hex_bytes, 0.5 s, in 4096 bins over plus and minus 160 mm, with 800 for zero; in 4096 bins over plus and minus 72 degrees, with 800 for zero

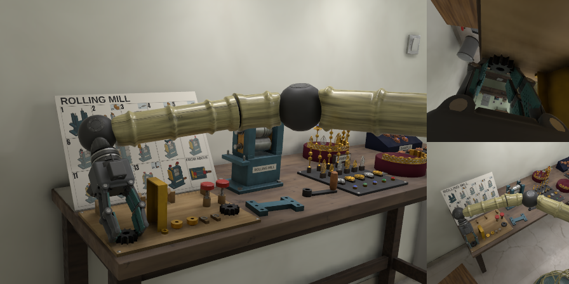R -162 370 834, 39 70 -59, 83 0 55, 46. Base. Camera 400, 1 22 98, 100 -4 0

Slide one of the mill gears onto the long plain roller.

72380172C8007FC800ACC800800800
